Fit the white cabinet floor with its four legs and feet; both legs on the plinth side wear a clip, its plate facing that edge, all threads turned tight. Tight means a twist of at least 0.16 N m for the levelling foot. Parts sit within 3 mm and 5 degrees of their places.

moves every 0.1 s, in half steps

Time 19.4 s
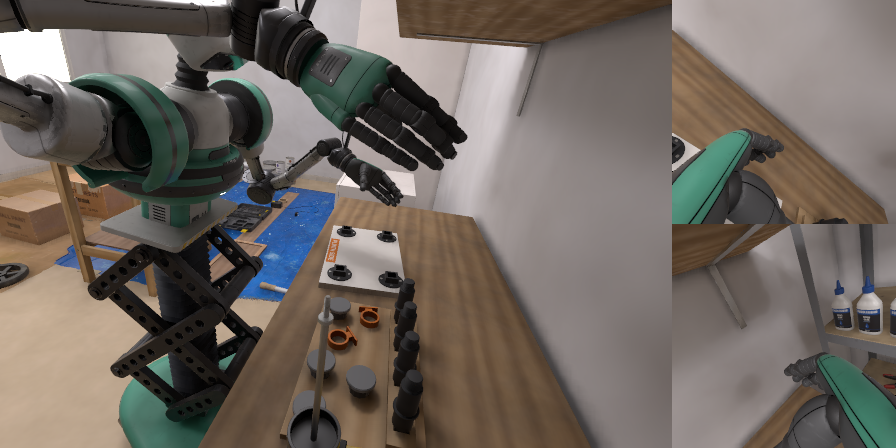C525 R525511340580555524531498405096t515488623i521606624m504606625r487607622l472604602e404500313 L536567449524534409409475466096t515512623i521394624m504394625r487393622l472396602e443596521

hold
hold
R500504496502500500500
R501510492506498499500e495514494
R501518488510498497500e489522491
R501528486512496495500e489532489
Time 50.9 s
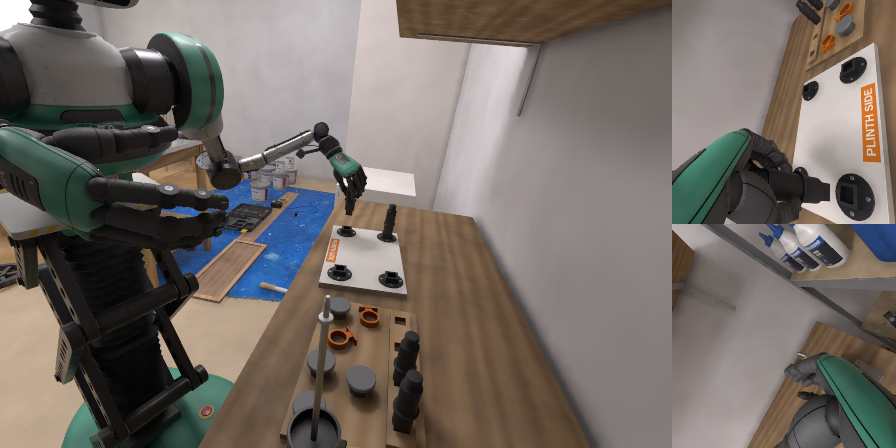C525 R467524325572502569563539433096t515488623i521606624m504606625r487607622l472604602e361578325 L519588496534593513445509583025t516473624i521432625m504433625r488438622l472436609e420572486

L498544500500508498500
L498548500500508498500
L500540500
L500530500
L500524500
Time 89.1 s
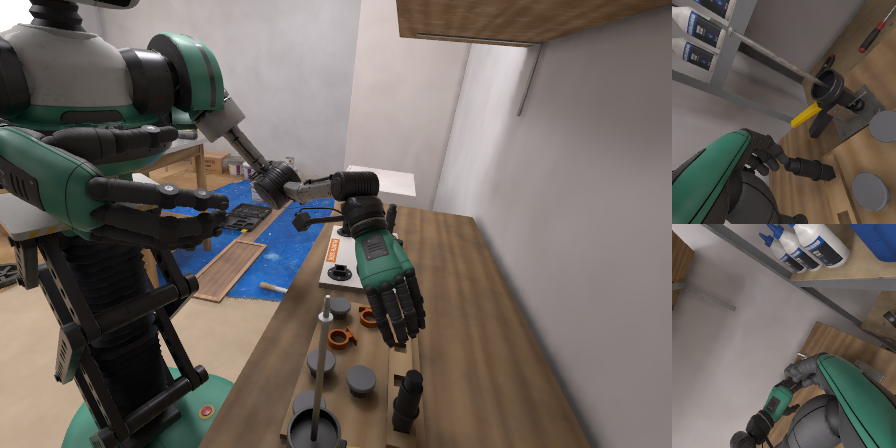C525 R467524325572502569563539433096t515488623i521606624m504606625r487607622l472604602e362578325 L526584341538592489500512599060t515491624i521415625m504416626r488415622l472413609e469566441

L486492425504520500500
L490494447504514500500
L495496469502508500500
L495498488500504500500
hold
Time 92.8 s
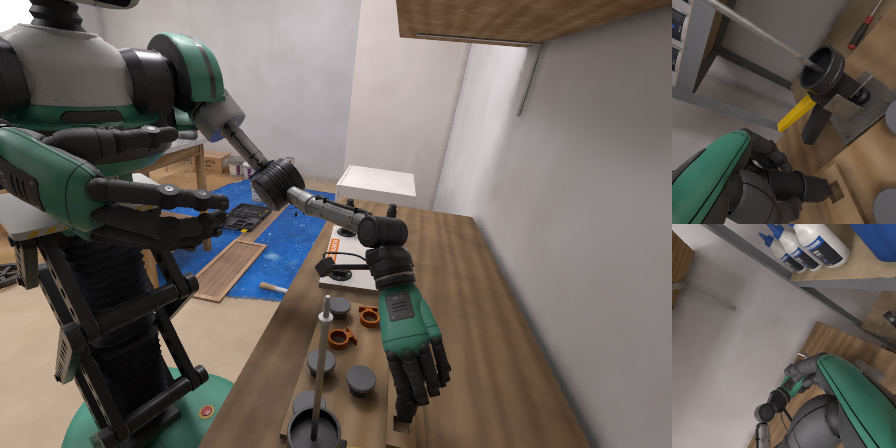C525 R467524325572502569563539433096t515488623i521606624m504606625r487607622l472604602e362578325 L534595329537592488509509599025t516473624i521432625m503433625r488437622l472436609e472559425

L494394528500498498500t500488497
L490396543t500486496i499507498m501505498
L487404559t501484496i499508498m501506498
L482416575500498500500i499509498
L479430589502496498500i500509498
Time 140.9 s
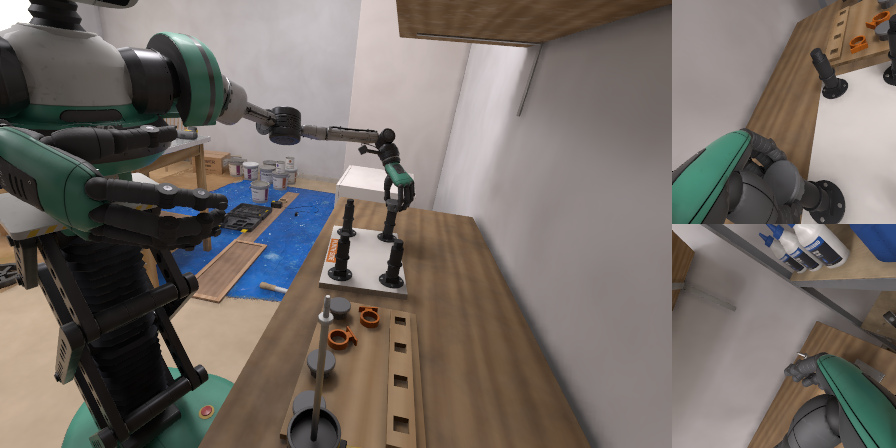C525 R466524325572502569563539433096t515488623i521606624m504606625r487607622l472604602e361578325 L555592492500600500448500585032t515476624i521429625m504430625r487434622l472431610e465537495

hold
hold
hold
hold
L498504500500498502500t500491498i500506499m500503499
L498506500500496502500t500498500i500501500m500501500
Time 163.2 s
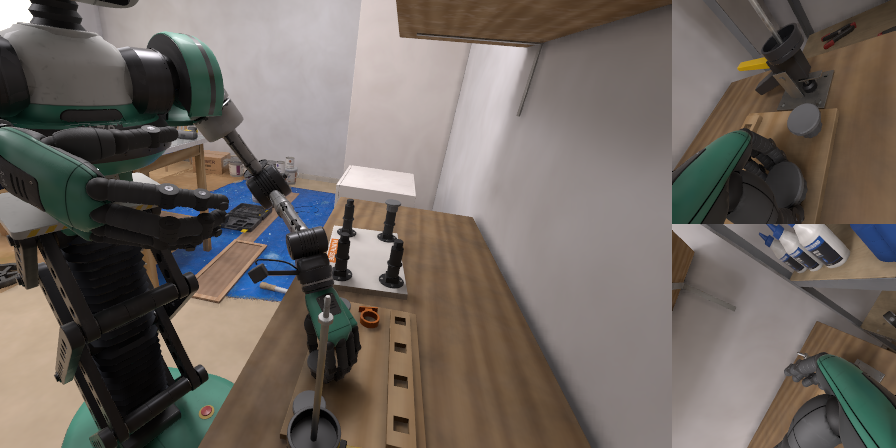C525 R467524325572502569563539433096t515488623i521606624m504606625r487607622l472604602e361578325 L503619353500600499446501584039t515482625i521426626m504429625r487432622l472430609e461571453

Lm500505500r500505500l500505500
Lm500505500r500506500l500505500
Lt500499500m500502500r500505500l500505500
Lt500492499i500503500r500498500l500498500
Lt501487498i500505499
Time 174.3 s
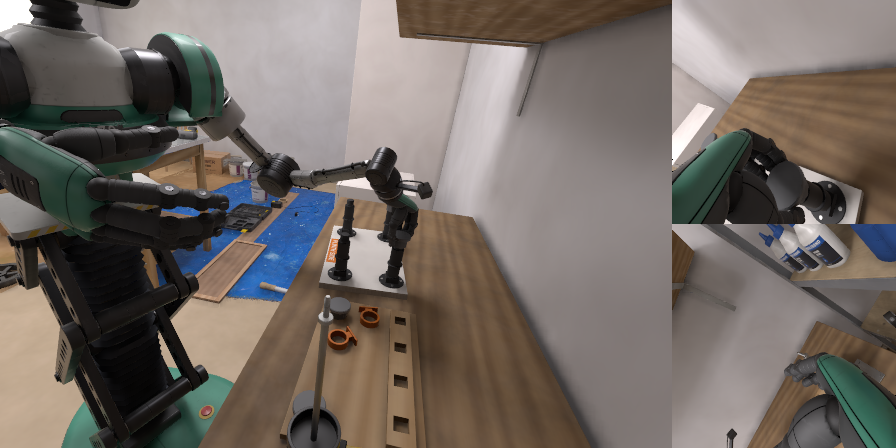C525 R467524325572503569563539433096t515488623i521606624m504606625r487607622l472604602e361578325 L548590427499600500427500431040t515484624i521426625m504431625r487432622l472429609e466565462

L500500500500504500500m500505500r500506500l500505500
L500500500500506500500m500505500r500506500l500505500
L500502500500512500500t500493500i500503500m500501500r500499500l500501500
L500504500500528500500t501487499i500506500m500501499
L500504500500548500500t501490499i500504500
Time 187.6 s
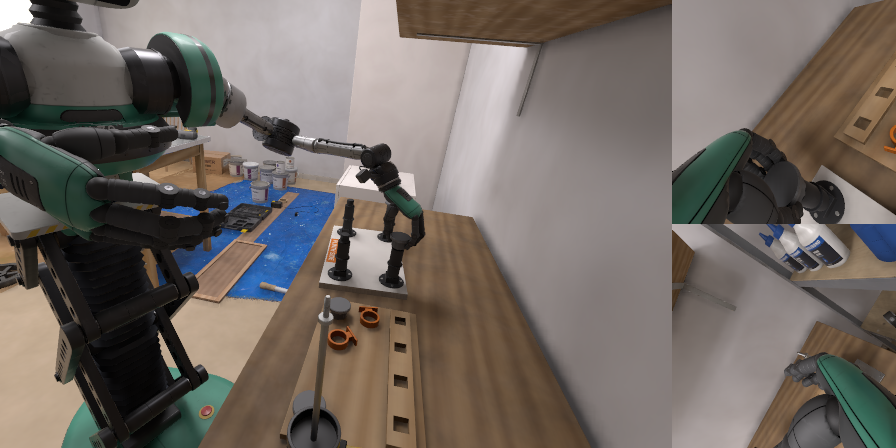C525 R466524325572502569563539433096t515488623i521606624m504606625r487607622l472604602e361578325 L548592427500600501419499559032t516478623i521430625m504432625r487435622l472433609e463545493

L500502502498590500500e517492489
L500502502500590500500
L500504502500596500500
L498504502500600502500
L498504502500604502500
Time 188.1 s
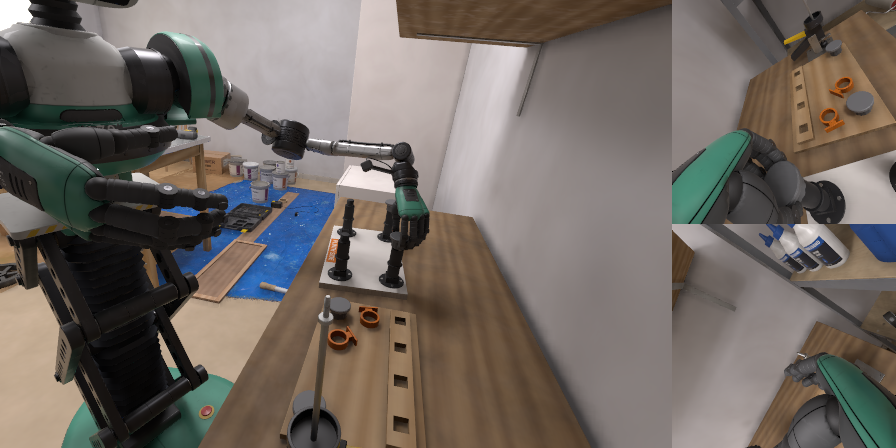C525 R466524325572502569563539433096t515488623i521606624m504606625r487607622l472604602e361578325 L548592427500600500493500600032t516477623i521430625m504431624r487435622l472433609e471545484

L498506502502606500500
L500506502502604500500
L498504502502588500500
L498504502502566500500
L498504504504536500500
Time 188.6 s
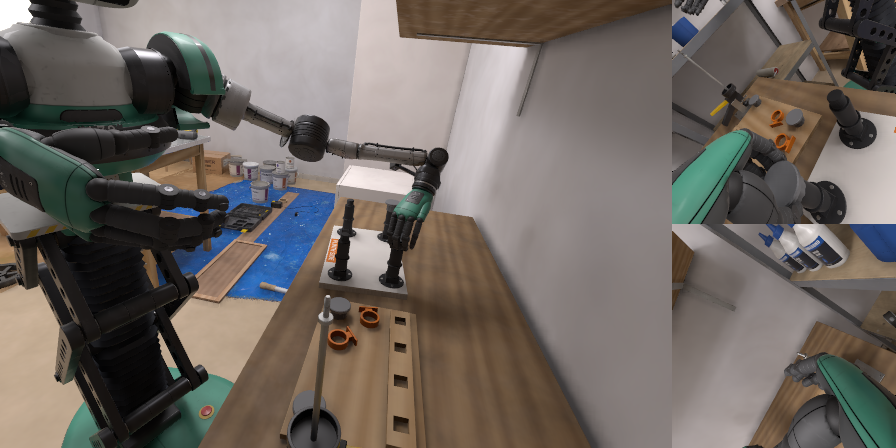C525 R467524325572502569563539433096t515488623i521606624m504606625r487607622l472604602e361578325 L548592427500600498564501577032t516478623i521430625m504432624r487435622l472433609e486538460

L500504504504514500500
hold
hold
L500504502502496500500t499491499i500507499m500504500
L500504502502494500500t500497500i500502500m500501500
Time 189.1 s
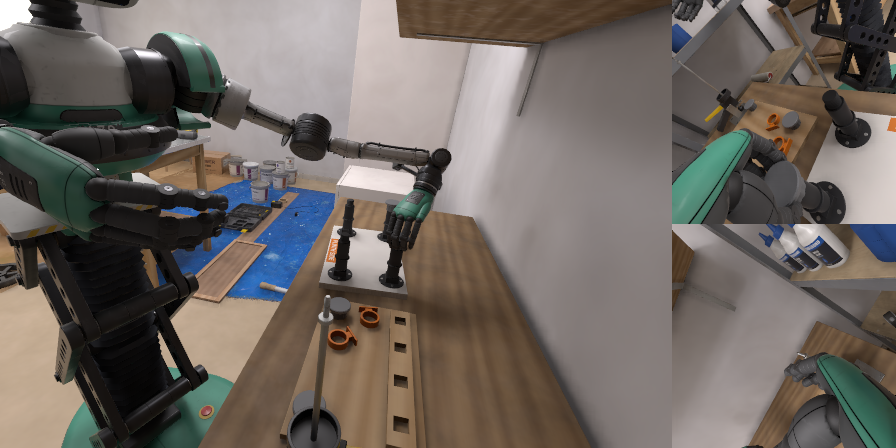C525 R466524325572502569563539433096t515488623i521606624m504606625r487607622l472604602e361578325 L548592427499600499565501576032t515478623i521430625m504432625r487435622l472433609e487537457

L500504502502492500500t500501500i500499500m500499500l500499500
L500504502502490498500i500499500r500498500l500498500
L500504502502478498500t501501500i500498500m500498500r500497500l500497500
L502502502502462500500t501502500i500497500m500497500r500497500l500497500
L502500502502432500500t500505500i500494500m500494500r500494500l500494500
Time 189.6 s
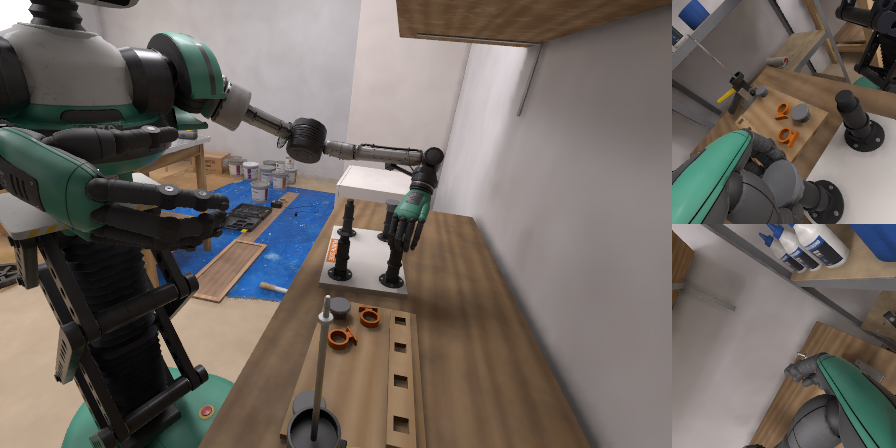C525 R467524325572502569563539433096t515488623i521606624m504606625r487607622l472604602e361578325 L548593427500600500546500589038t516480624i521426625m504428625r487432622l472430609e484540464

L502498502502404500500t500504500m500494500r500489500l500490500
L500494502500390500500m500495500r500490500l500490500
L500492500498388498500
L500494498498392498500t500501501l500498500
L500494496498398498500
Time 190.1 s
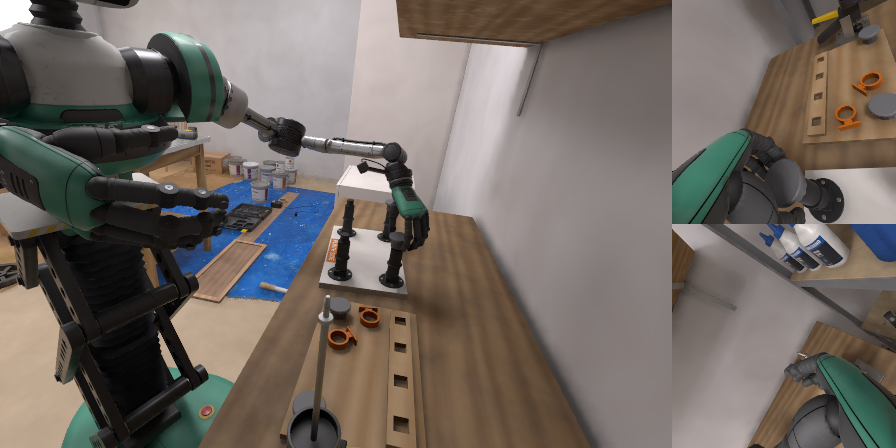C525 R466524325572502569563539433096t515488623i521606624m504606625r487607622l472604602e361578325 L548592428499600501453499588047t515484624i521422625m504422625r487421622l472419610e468544489

L500496496498408498500
L500496496498414500500
L500498498498410500500
L500498500500404500500
L500500500500396500500
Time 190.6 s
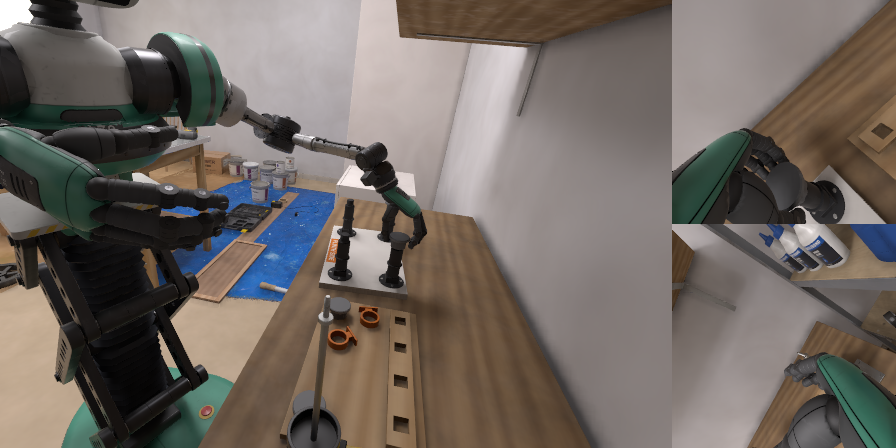C525 R466524325572503569563539433096t515488623i521606624m504606625r487607622l472604602e361578325 L548591427499600500403499523047t515485624i521422625m504422625r487421622l472419610e463543494

L500500500500388500500
L500500500500386500500
L500500498500390500500
L498500496502408502500
L498500496502434502500
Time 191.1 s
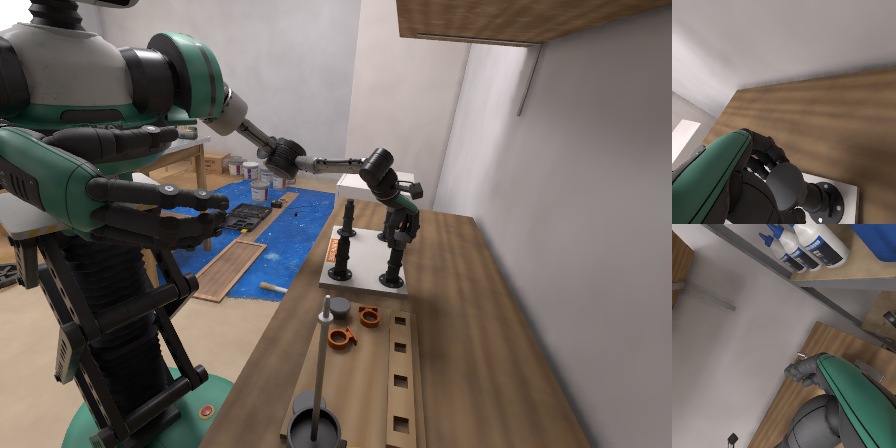C525 R467524325572503569563539433096t515488623i521606624m504606625r487607622l472604602e361578325 L548591427500600499423500437048t515485624i521422625m504422625r487421622l472419610e469556474

L498500498502464502500
hold
hold
hold
hold
Le491520483
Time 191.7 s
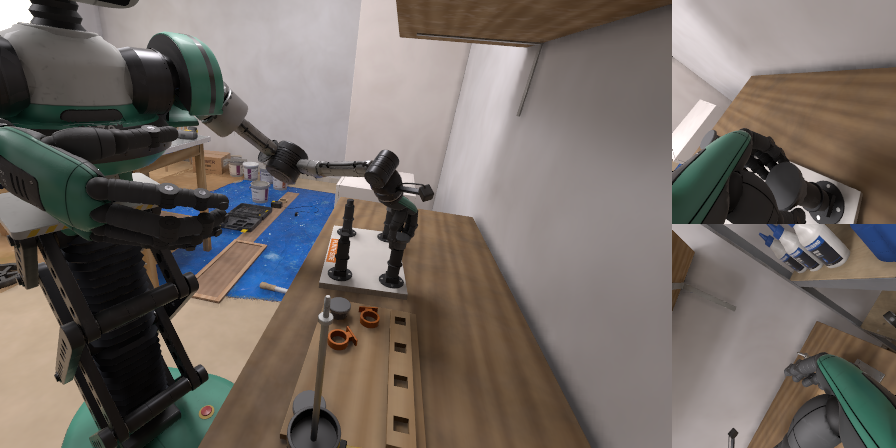C525 R467524325572502569563539433096t515488623i521606624m504606625r487607622l472604602e361578325 L548591427500600500429500429048t515485624i521422625m504422625r487421622l472419610e471558469

Le479540464
Le474546452
Le472542448
Le473538444
Le473534442
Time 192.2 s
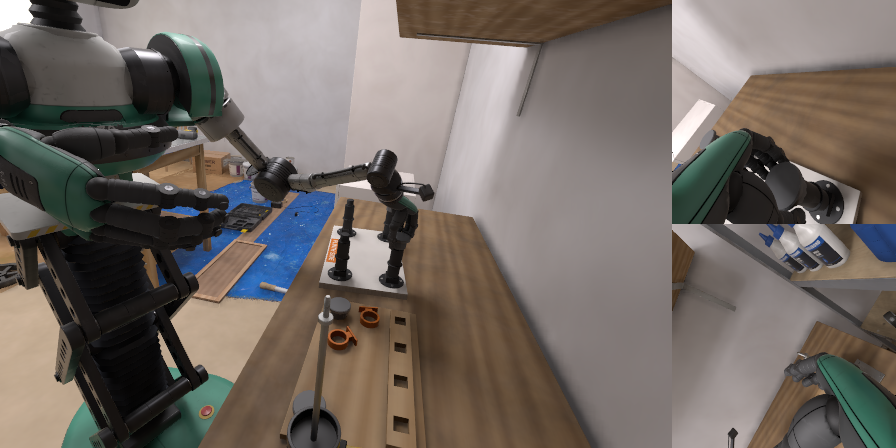C525 R467524325572502569563539433096t515488623i521606624m504606625r487607622l472604602e361578325 L548591427499600500429499429048t515485624i521422625m504422625r487421622l472419610e464568457

Le475528442
L498500500
hold
L500500500
hold
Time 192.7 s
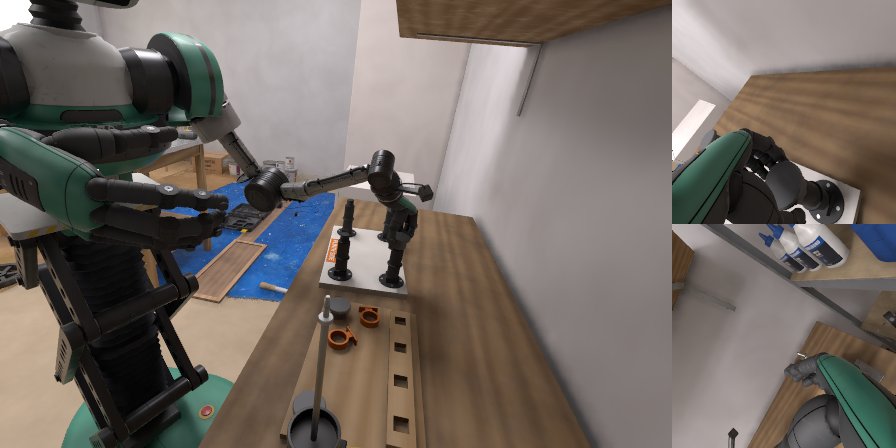C525 R467524325572502569563539433096t515488623i521606624m504606625r487607622l472604602e361578325 L548591427500600500429500429048t515485624i521422625m504422625r487421622l472419610e461572450

L500500500
Lt500496500i500503500m500503501r500504500l500502500
Lt500494500i500504500m500504501r500505500l500503500
L500498500500502500500i500505500m500505500r500505500l500503500
Lt500495500i500504500m500506500r500505500l500503500
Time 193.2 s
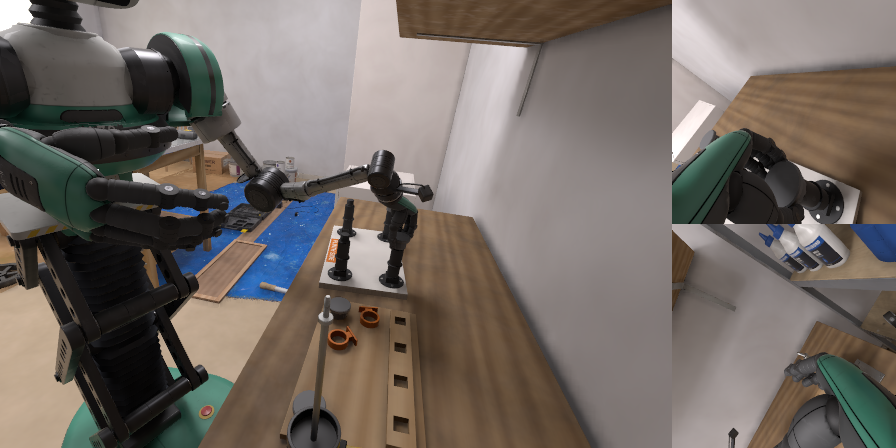C525 R467524325572502569563539433096t515488623i521606624m504606625r487607622l472604602e361578325 L548591427500600500429500430039t515480625i521427625m504427625r487426622l472422610e461572450

L500500500500504500500t500501500i500504500m500505500r500505500l500503500
Li500499500m500505500r500505500l500503500
L500500500500502500500t500497499i500501500m500501499r500504500l500506500
L500500500500502500500t500489498i500504499m500501499r500503500l500507500
L500500500500504500500t501484497i500507499m500502499
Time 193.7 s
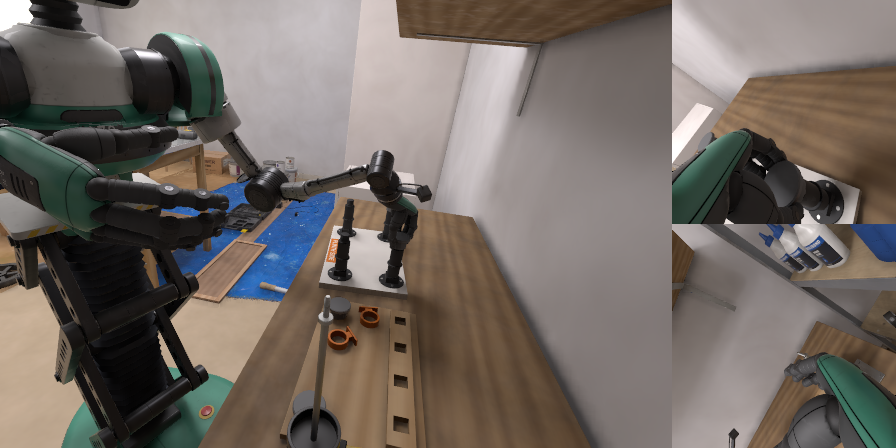C525 R467524325572502569563539433096t515488623i521606624m504606625r487607622l472604602e361578325 L548591427500600500427500431035t516478624i521428625m504429625r487433622l472430610e461572450

L500500500500508500500t500488498i500506499
L500502500500516500500m500504499
L500502500500532500500
L500504502500552500500i499507499
L502504502500580500500t500489498m501505499
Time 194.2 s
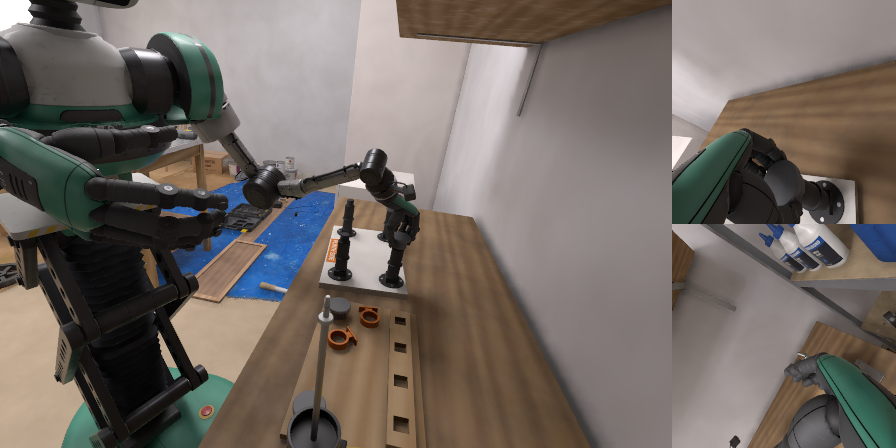C525 R466524325572502569563539433096t515488623i521606624m504606625r487607622l472604602e361578325 L548591427500600501410500457033t515477624i521428625m503429625r487433622l472431610e458573456

L502504502498602502500t500487498i500508499
L502504502498610502500t501485497i500509499m501505499
L502506500498612500500
L500506498500612500500i500509498
L500506500500612500500
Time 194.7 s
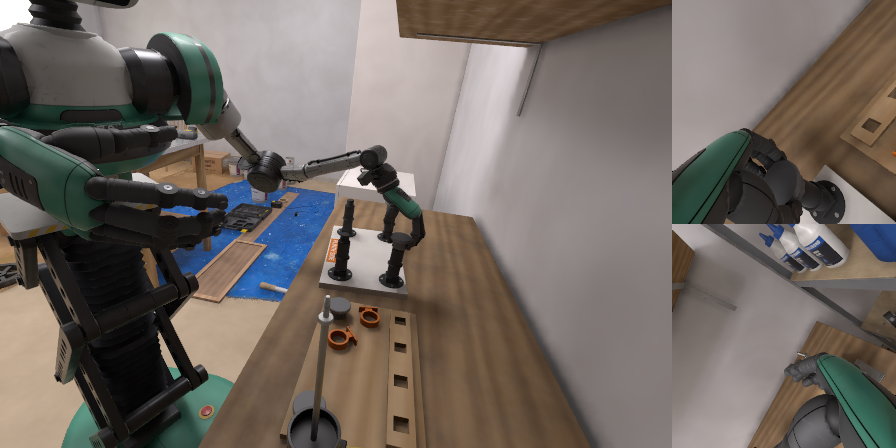C525 R466524325572502569563539433096t515488623i521606624m504606625r487607622l472604602e361578325 L548592427500600501415499553032t515476624i521428625m504429625r487433622l472431610e456567475

L500506500498612502500e541460519
L502506500498612502500
L500506500498612502500
L500506500500612502500
L500506500500612502500
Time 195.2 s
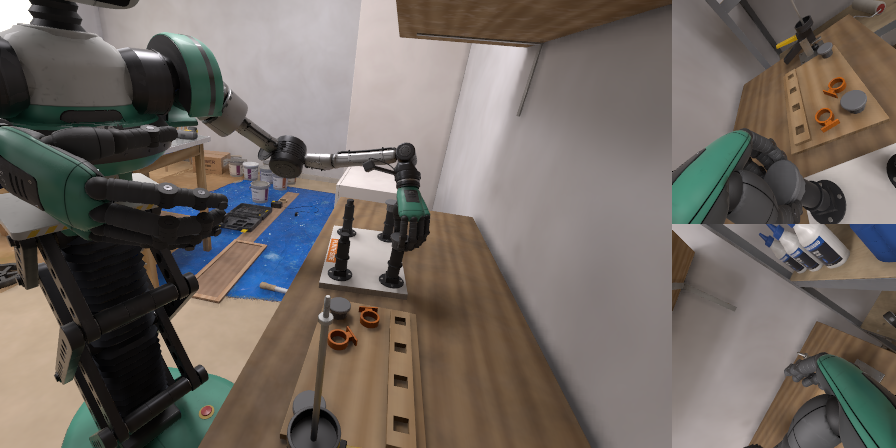C525 R466524325572502569563539433096t515488623i521606624m504606625r487607622l472604602e361578325 L548592427500600500500500600032t516476624i522429625m504430625r487433622l472431610e471555474

L500506502500606502500
L498506502500586502500
L498506502502560500500
L498506502502532500500
hold
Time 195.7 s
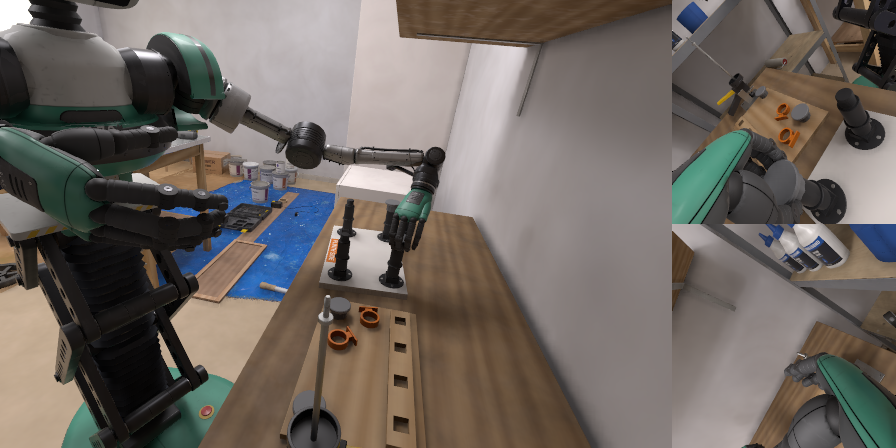C525 R466524325572502569563539433096t515488623i521606624m504606625r487607622l472604602e362578325 L549592427501600499554500584032t516476624i522429625m504430625r487433622l472431610e484543460

hold
hold
L500500500500500500500
hold
hold
hold
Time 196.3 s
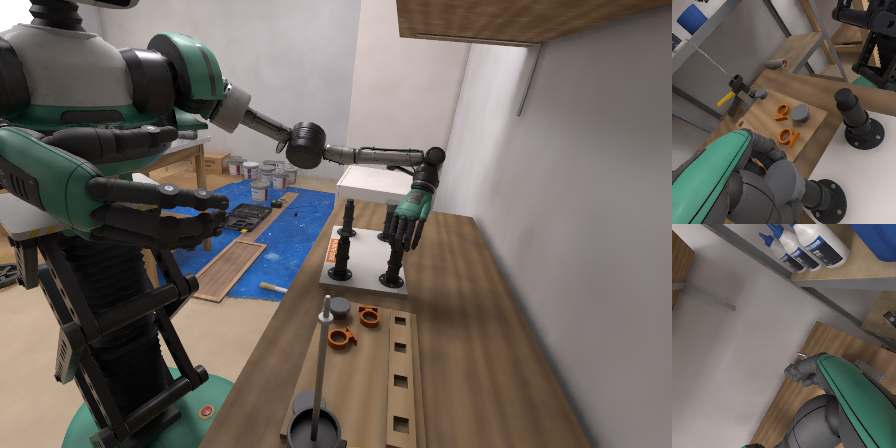C525 R467524325572502569563539433096t515488623i521606624m504606625r487607622l472604602e362578325 L549592427501600499554501584032t516476624i522428625m504429625r487433622l472431610e484543459

L500504500502498500500t500490498i499507499
L498506502502496502500t500497500i500502500m500502500
L498506502502494502500t500501500i500499500m500499500r500499500l500499500
L500506502502490500500i500499500m500498500r500498500l500498500
L500504500502478500500t501501500i500498500m500498500r500497500l500497500
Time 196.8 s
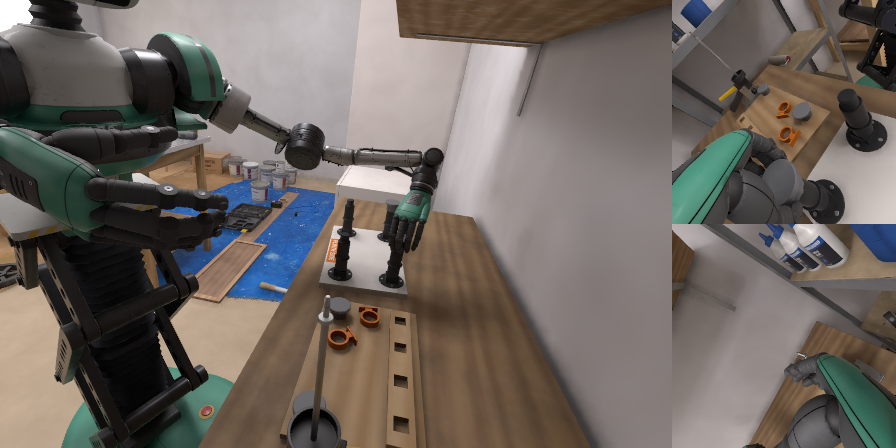C525 R467524325572502569563539433096t515488623i521606624m504606625r487607622l472604602e361578325 L548593427500600500548500588035t515477624i522427625m504428625r487432622l472430610e483544460

L500500500500464500500t500502500i500497500m500498500r500497500l500497500
L500496500500438500500t500506500i500494500m500494500r500493500l500493500
L500496500500416500500t500506500i500496500r500491500l500490500
L498496500500404500500t500505500
L498494502500402498500i499500500
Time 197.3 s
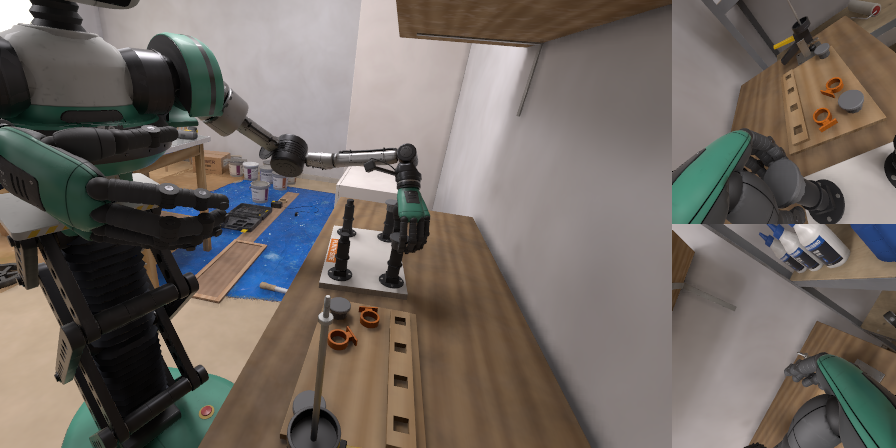C525 R467524325572502569563539433096t515488623i521606624m504606625r487607622l472604602e361578325 L548592427500600501483499598047t515484624i522422625m504422626r487422622l472419610e471554474

L498494500498402498500l500500499
L498496498498402500500e442538525
L498496498498402500500
L498496498500402500500
L500498498500402500500e476534474
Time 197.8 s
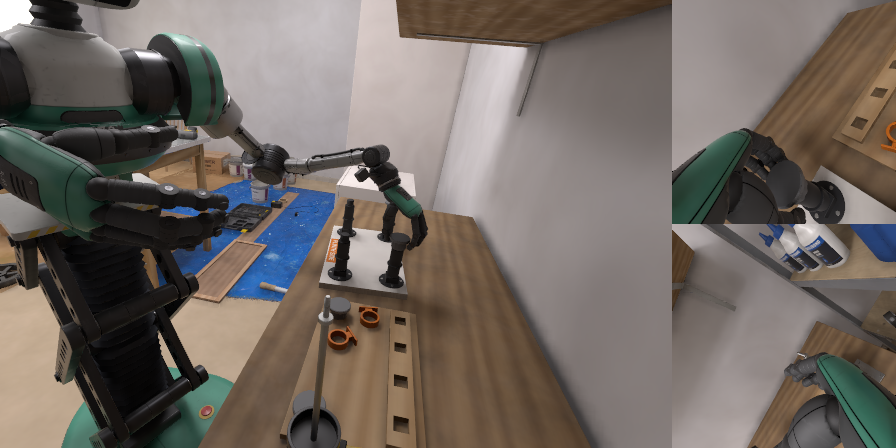C525 R467524325572502569563539433096t515488623i521606624m504606625r487607622l472604602e362578325 L548591427500600500412500548048t515484624i521422625m504421626r487422622l472420609e457563480

L500500498500400500500
L500500498500400502500
L500502498500400502500
L500500498502402502500
L500500496502404502500
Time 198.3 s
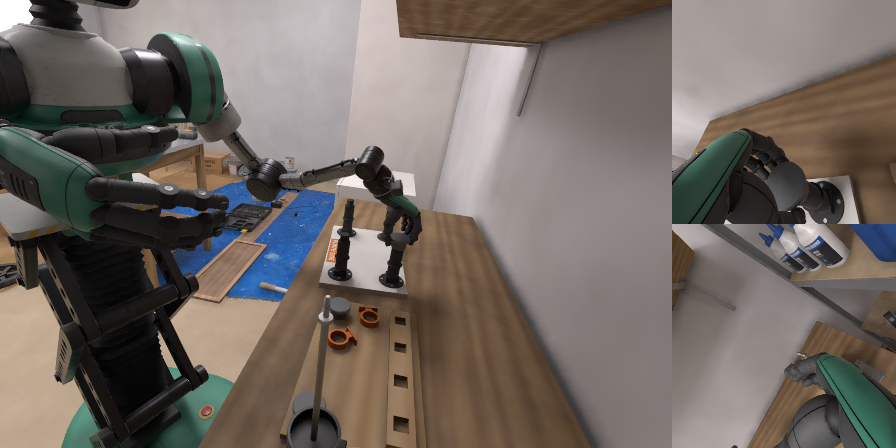C525 R467524325572503569563539433096t515488623i521606624m504606625r487607622l472604602e361578325 L548591427500600499408500461048t515485624i521422625m504421626r487422622l472420609e458571466

L498498496502418500500
L498500496502436500500
L498500498502464502500
hold
hold
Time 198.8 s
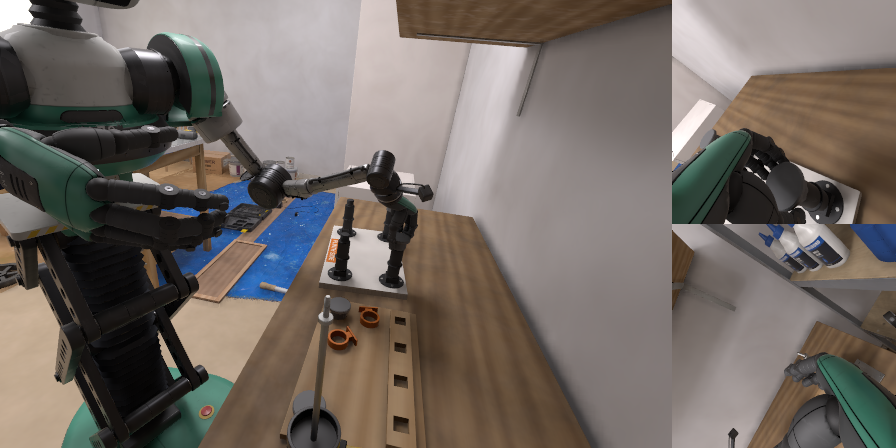C525 R467524325572502569563539433096t515488623i521606624m504606625r487607622l472604602e361578325 L548591427500600500430500429048t515485624i521422625m504421626r487422622l472420609e462571453

hold
Lt500497500i500503500m500503499r500503500l500504500
L500500498502502502500t500495500i500505500m500505499r500505500l500507500
Lm500505500r500505500l500507500
L500498500500504500500t500496500i500504500m500504500r500505500l500506500
Lt500502500i500504500m500504500r500505500l500506500
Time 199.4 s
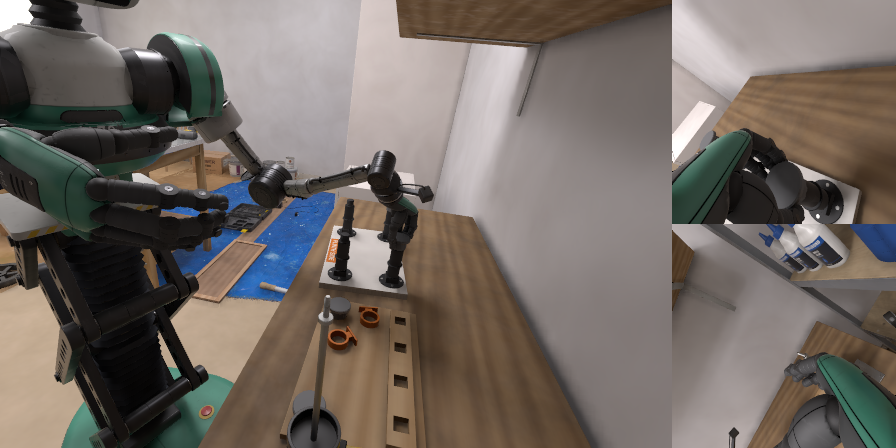C525 R467524325572502569563539433096t515488623i521606624m504606625r487607622l472604602e361578325 L548591427499600501428500430040t515481624i521427625m504427625r487427622l472427609e462570453

L500500502500504500500i500499500m500504500r500505500l500505500
Li500499500m500504500r500505500l500505500
L500500500500504500500m500504500r500505500l500505500
L500502500500506500500m500504500r500505500l500505500
L500502500500512500500t500498500m500499500r501500500l500498500
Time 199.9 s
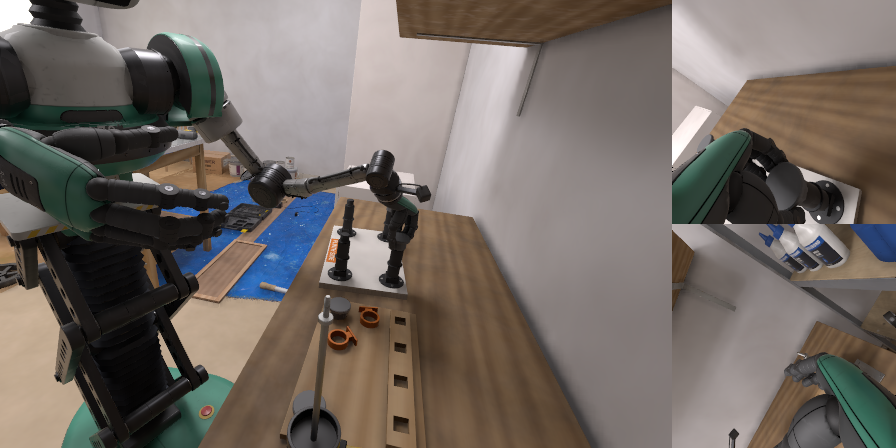C525 R467524325572502569563539433096t515488623i521606624m504606625r487607622l472604602e361578325 L548591427500600501426500433039t515484624i521426625m504432625r487435622l472436609e462571454

L500502500500528500500t500492500i500503500m500500499r500498500
L500504500500548500500t500491499i500504499r500498500
L502502502498574500500m500502499
L502502502498598500500t499492499i500505500m500505500r500502500l500501500e475488586
L502502502500610500500t500492499i500505500
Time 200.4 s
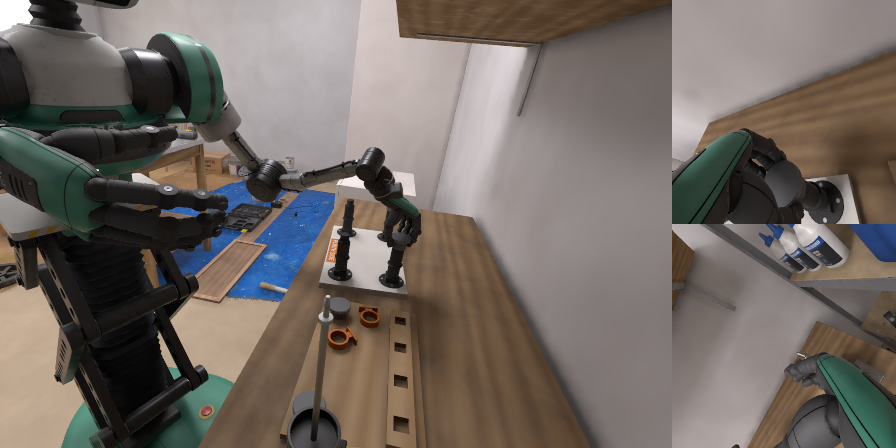C525 R466524325572502569563539433096t515488623i521606624m504606625r487607622l472604602e361578325 L548592427500600501402500480034t516479624i521429625m504432625r488434622l472432609e457570468

L502502500500612500500t500490498i500506499m500505499
L500502500498612502500t500488498i500507498m500505498
L500502498498612502500t500487497i500507498m501506498
L500502498498612502500t500486497i500508498
L500502500498610502500e549462492
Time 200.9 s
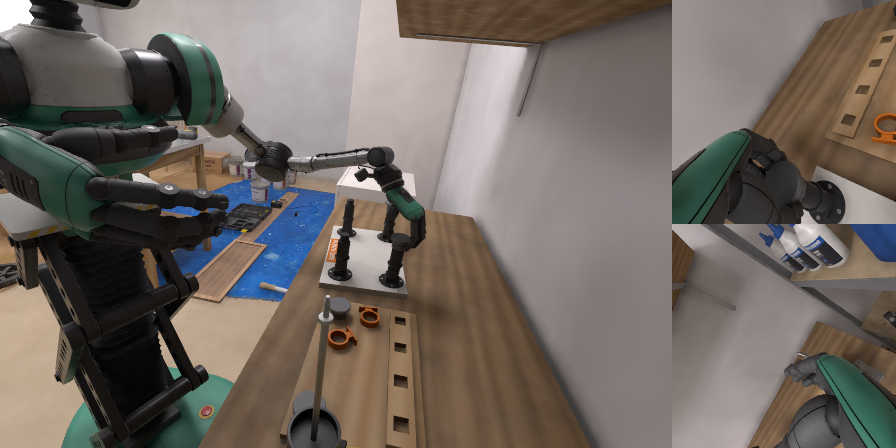C525 R466524325572502569563539433096t515488623i521606624m504606625r487607622l472604602e362578325 L548592427500600501432499573032t516478624i521429625m504432625r488436622l472433609e461560481

L500502500498610502500
L498502500498612502500m500507498
L498502500500612500500
L498504500500608500500
L498504500500590500500
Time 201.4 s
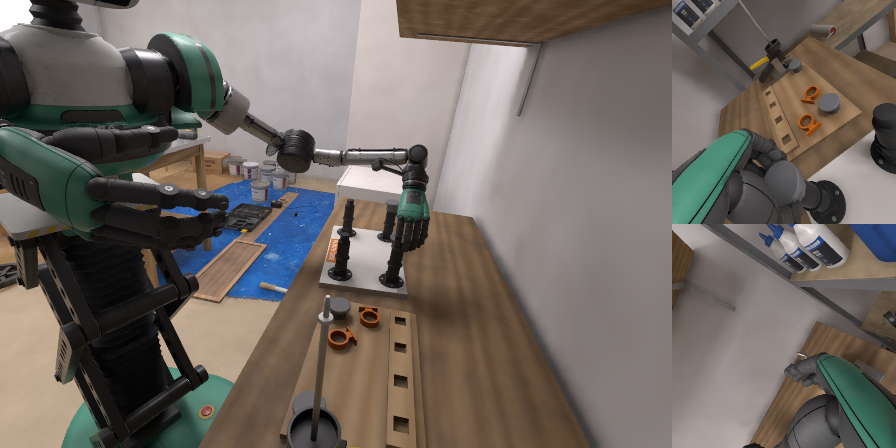C525 R467524325572503569563539433096t515488623i521606624m504606625r487607622l472604602e361578325 L548592427500600500526500597031t516477623i522430625m504432625r488436622l472433609e478548468

L498502500500566500500
L498502502502536500500
hold
Lt499490498i499507499m501506498
Lt499488498
